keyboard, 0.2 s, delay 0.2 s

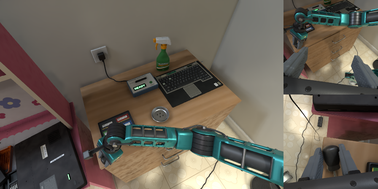R -201 650 147, -40 90 -17, -65 -15 74, 35. L -21 370 -108, 15 58 80, 95 13 -27, 94. Camera 679, -6 80 59, 100 7 0

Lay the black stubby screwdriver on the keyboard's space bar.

R> d4 r30 w4 x35
